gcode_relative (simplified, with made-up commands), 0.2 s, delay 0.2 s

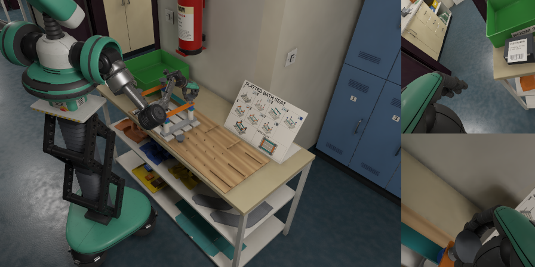R 437 -416 192, 6 -4 -100, 88 -46 7, 29, tips 15 23 124, 24 69 125, 6 65 124, -10 43 56, -22 42 51. L 329 378 331, 0 0 -100, -100 -1 0, 96, tips 15 12 123, 21 -106 124, 4 -106 125, -13 -107 122, -28 -104 102. Base. Camera -978 -985 1220, 72 26 -65, 35 -94 2

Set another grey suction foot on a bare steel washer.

T1 G91 G1 X1.0 Y-0.6 Z-4.9 A-0.1 B0.2 C0.0 S13.5
